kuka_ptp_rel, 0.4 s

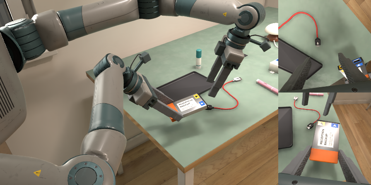R joints 72 -14 -85 101 -149 90 73, 520 314 100, 58 39 -72, 56 -83 0, 74. L joints 98 47 -103 68 -74 104 32, 625 447 120, -35 -3 -94, 20 -98 -4, 76. Torso joints 635. Camera 685 -316 606, -34 76 -55, 93 34 -10

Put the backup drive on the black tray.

R: PTP_REL {A1 -0.02, A2 0.03, A3 0.00, A4 -0.06, A5 0.00, A6 -0.08, A7 -0.04}
R: GRIP(64.2)
L: PTP_REL {A1 5.64, A2 5.73, A3 1.75, A4 20.69, A5 -4.95, A6 -6.41, A7 22.91}
L: GRIP(89.4)
